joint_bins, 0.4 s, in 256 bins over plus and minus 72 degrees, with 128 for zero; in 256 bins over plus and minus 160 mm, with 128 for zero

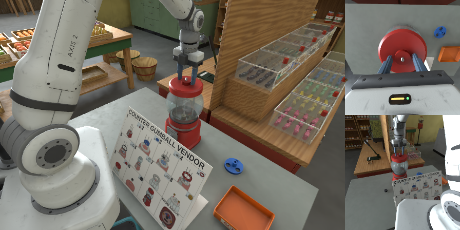R joints -27 28 99 0 54 1, 540 246 355, -1 0 -100, 44 -90 -1, 56. Torso joints 599. Base. Camera 191 -361 722, 34 70 -63, 91 -42 2

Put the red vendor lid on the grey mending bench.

128 128 128 128 128 128 38 128 128 128 128
